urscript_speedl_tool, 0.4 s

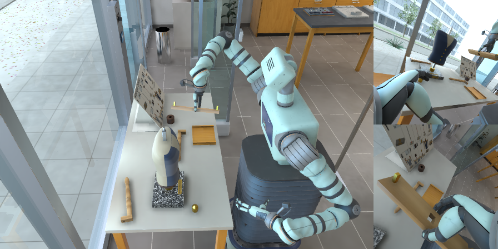R 41 812 1097, -10 88 -46, 19 47 86, 39, tips 12 12 105, 20 64 106, 5 64 105. L 269 991 687, 1 34 94, 100 -1 0, 81, tips 12 25 95, 18 -103 95, 3 -104 96. Base. Camera 1142, -1 64 77, 100 1 0

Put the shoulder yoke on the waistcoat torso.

speedl(in_tool([0.033, -0.125, -0.035, 0.03, -0.13, -0.68]), a=5) # right
rq_move(177) # right
set_thumb([0.000, 0.000, 0.000]) # right
set_index([0.000, 0.000, 0.000]) # right
set_middle([0.000, 0.000, 0.000]) # right
speedl(in_tool([0.000, 0.000, 0.000, 0.00, 0.00, 0.00]), a=5) # left
rq_move(0) # left
set_thumb([0.000, 0.000, 0.000]) # left
set_index([0.000, 0.000, 0.000]) # left
set_middle([0.000, 0.000, 0.000]) # left
set_base([0.000, 0.000, 0.000])
